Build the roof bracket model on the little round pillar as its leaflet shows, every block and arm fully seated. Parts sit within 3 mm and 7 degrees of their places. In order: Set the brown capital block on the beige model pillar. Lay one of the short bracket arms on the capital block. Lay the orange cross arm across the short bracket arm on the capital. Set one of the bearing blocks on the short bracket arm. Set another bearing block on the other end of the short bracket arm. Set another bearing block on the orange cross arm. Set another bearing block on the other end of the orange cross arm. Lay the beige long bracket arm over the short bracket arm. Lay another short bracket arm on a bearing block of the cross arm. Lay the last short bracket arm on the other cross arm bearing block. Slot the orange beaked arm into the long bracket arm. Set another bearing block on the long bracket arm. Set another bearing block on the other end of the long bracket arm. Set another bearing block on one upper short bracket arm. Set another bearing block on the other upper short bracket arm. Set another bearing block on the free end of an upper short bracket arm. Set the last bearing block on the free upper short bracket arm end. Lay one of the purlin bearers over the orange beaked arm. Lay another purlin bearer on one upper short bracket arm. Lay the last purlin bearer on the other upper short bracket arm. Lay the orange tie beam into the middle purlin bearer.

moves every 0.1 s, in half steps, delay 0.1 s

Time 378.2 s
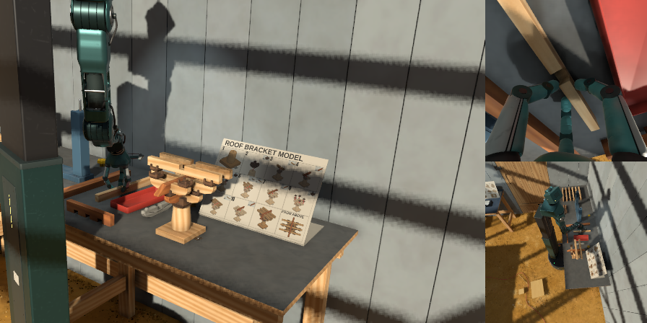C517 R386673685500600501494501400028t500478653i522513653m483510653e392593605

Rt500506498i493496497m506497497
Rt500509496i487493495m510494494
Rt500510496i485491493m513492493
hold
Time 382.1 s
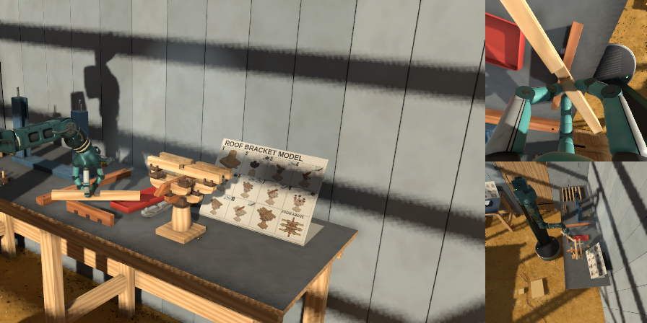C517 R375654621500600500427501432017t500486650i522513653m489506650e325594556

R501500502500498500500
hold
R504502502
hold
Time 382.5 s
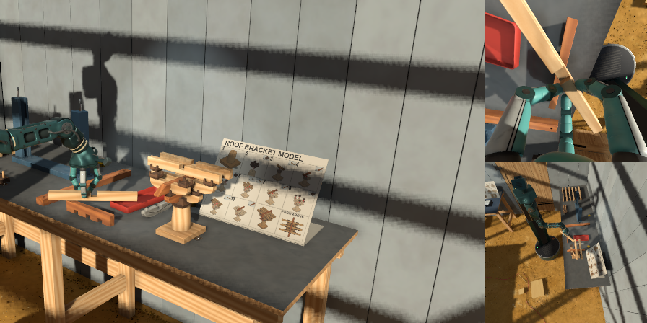C517 R374654620500600500427501432017t500486650i522513653m489506650e321594556

hold
hold
R500460500500508500500 B500500500
R500420500499516498500
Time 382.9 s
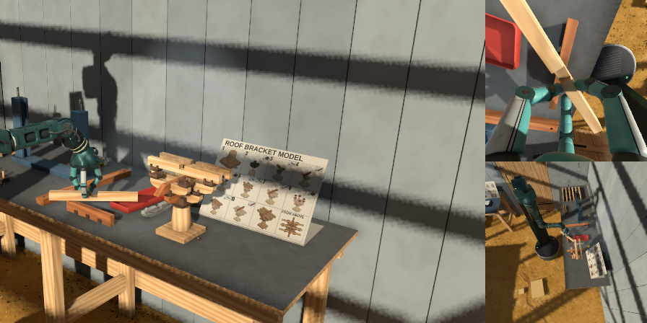C517 R374654620500600500426500432017t500486650i522513653m489506650e321594556

R501394502499520498500
R500388500499522498500
R500384500499522498500
R500382500497522500500
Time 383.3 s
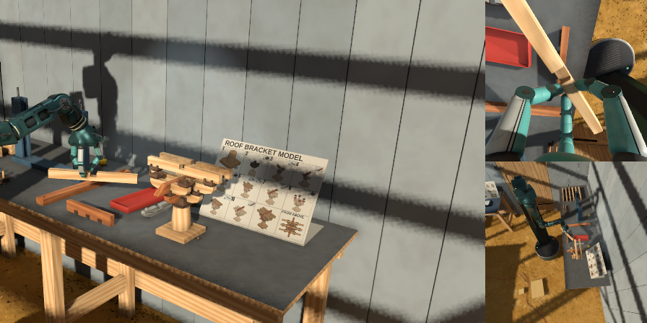C517 R375633621502600500417502444017t500487650i522513653m489506650e322593558

R506386498497524500500
R521392494497524500500
R553416483497524500500
R583446473497522500500
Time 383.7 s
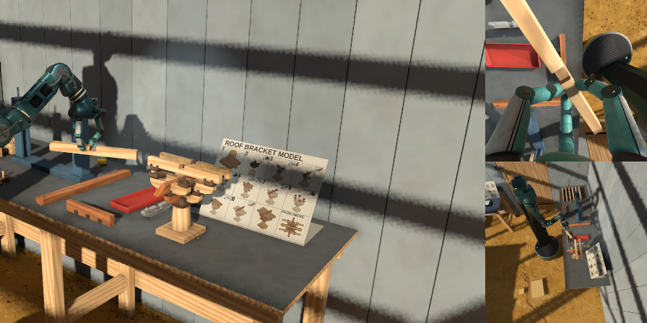C517 R377610620502600499409502458017t500487650i522513653m489506650e328591567

R602472465497522500500
R608488463497522500500
R610498462499524498500
R610498462498524497500
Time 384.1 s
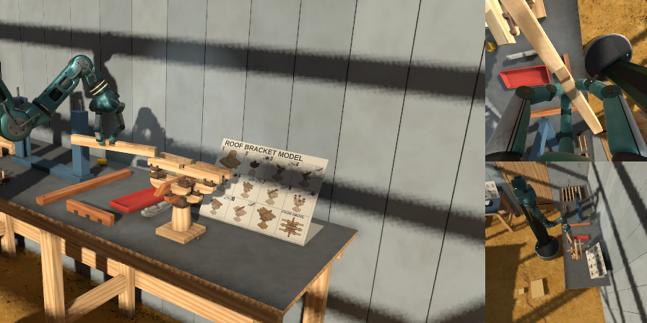C517 R398605613502600497404501473017t500487650i522513653m489506650e339587572

R608498463498522497500
R610498464498522497500
R610500464498522497500
R610500464498522497500
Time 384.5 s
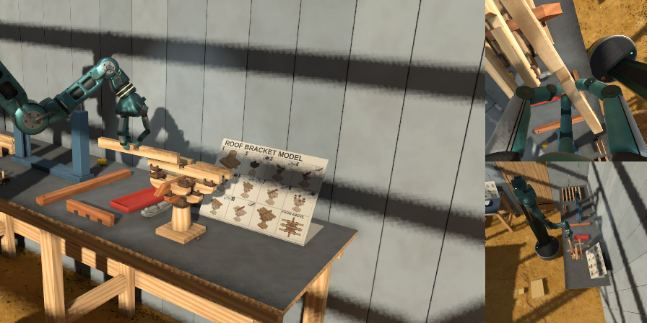C517 R420605605502600496401501489017t500487650i522513653m489506650e352581573

R608498463498522497500
R602502465499522496500
R575518476500516497500
R543534486500510497500
